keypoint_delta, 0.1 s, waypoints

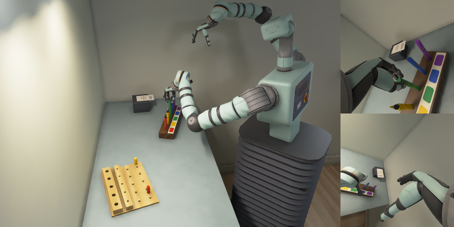R 158 439 1477, 0 100 0, -78 0 63, 81, tips 13 -10 103, 18 89 104, 3 90 105. L -12 777 1455, 0 100 0, 79 0 -61, 12, tips 12 -27 105, 20 -49 105, 5 -54 106. Base. Camera 934, -1 51 86, 100 2 0

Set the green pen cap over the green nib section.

R500500501500500499500500499 L499486498512500491486500511t501509500i500489500m500492500 B500500499
